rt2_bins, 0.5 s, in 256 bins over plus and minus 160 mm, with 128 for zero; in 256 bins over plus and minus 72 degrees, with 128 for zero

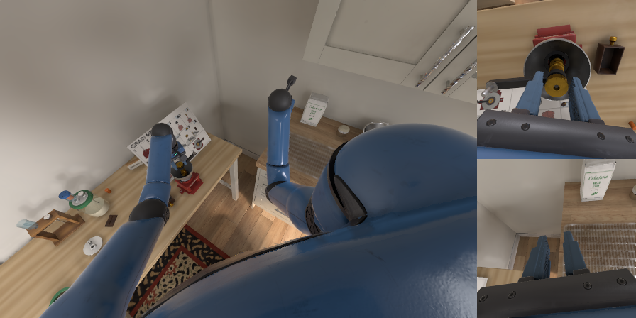R 564 -538 415, 49 -59 -64, -76 -65 0, 23. L 653 -25 205, -1 0 -100, -18 98 0, 39. Base. Camera 110 -63 893, 51 -28 -82, -49 -87 -1

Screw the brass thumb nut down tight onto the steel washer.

0 128 128 128 128 128 128 192 128 128 128 128 128 234 148 128 128 128
